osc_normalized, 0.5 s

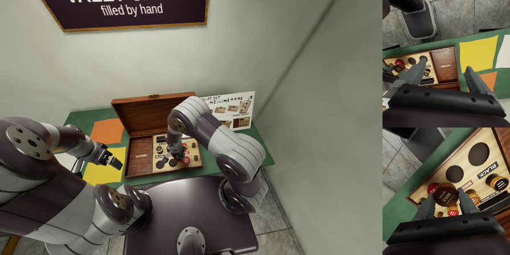R 326 29 927, 1 -1 -100, 50 87 0, 55. L 250 322 1125, 1 1 -100, 34 94 1, 94. Base. Head -8 55. Camera 13 -8 1671, 57 -8 -82, -14 -99 0

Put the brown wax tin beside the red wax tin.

[-0.036, 0.205, -0.294, 0.000, 0.000, 0.000, -0.05, -0.001, 0.002, 0.000, -0.003, -0.001, 0.000, -1.00, 0.000, 0.000, 0.000, 0.000, 0.000]
